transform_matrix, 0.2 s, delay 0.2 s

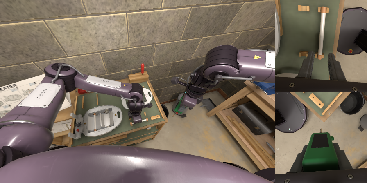R 380 -206 291, 1 0 -100, 92 -40 0, 42. L 356 37 104, 0 0 -100, -94 -34 0, 26. Base. Head 5 54. Camera 130 4 740, 58 5 -81, 9 -100 0
right matrix: 0.398 0.917 0.005 0.380 0.917 -0.398 -0.001 -0.206 0.002 0.005 -1.000 0.291; gripper: 0.042
left matrix: 0.336 -0.942 0.003 0.356 -0.942 -0.336 0.005 0.037 -0.004 -0.004 -1.000 0.104; gripper: 0.026
base: 0.000 0.000 0.000
head: 0.086 0.942

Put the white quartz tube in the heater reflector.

right matrix: 0.398 0.917 0.005 0.380 0.917 -0.398 -0.002 -0.205 0.000 0.006 -1.000 0.292; gripper: 0.031
left matrix: 0.336 -0.942 0.003 0.359 -0.942 -0.335 0.005 0.040 -0.004 -0.004 -1.000 0.102
